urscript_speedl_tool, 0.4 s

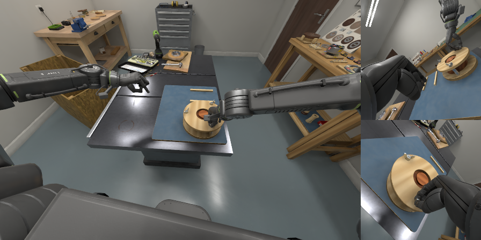R 134 411 308, 2 99 -12, -11 12 99, 1, tips 13 33 103, 18 43 104, 3 51 105, -11 48 101, -23 45 92. L -145 332 433, 55 82 15, -80 57 -20, 0, tips 17 -37 67, 15 -40 105, 5 -37 62, -8 -34 56, -19 -33 50. Base. Camera 516, 0 78 63, 100 0 0

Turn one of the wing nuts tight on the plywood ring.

speedl(in_tool([-0.009, 0.019, -0.001, 0.01, 0.19, 1.93]), a=5) # right
rq_move(255) # right
set_thumb([-0.006, -0.021, 0.021]) # right
set_index([0.000, 0.005, 0.004]) # right
set_middle([0.000, 0.001, 0.002]) # right
set_ring([-0.001, 0.005, 0.002]) # right
set_little([0.000, 0.000, 0.000]) # right
speedl(in_tool([-0.001, 0.000, 0.001, 0.00, 0.00, 0.00]), a=5) # left
rq_move(255) # left
set_thumb([0.000, 0.000, 0.000]) # left
set_index([0.000, 0.000, 0.000]) # left
set_middle([0.000, 0.000, 0.000]) # left
set_ring([0.000, 0.000, 0.000]) # left
set_little([0.000, 0.000, 0.000]) # left
set_base([0.000, 0.000, 0.000])
